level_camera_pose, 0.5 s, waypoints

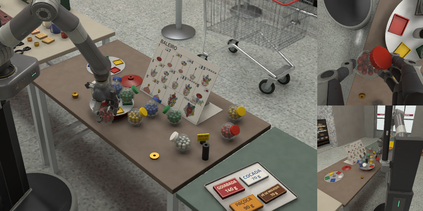R -274 1372 1877, 1 100 3, 53 -3 85, 71, tips 0 -50 176, 30 38 178, 0 44 178, -30 34 178. Base. Camera 1493, -1 58 82, 100 1 0
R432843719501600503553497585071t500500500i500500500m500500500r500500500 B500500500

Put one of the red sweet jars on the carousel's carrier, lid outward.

R423837727497600503495497600056t500526495i500487498m500486498r500486497
